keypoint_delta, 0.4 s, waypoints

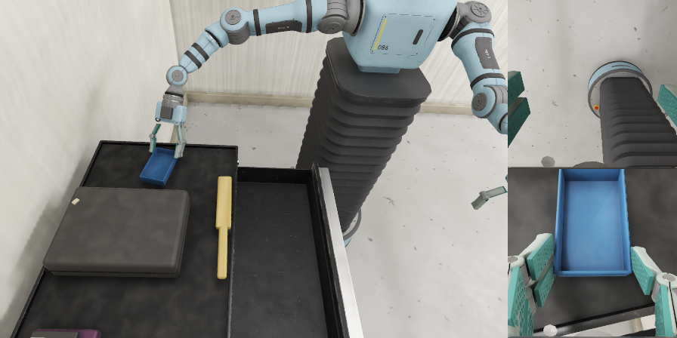R -237 717 665, -14 74 -65, -98 -1 21, 74. L 684 639 437, 0 100 0, -100 0 0, 120. Camera 1714, 5 76 64, 100 -6 0

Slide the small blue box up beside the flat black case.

R531500466529499515534500480 L500500500
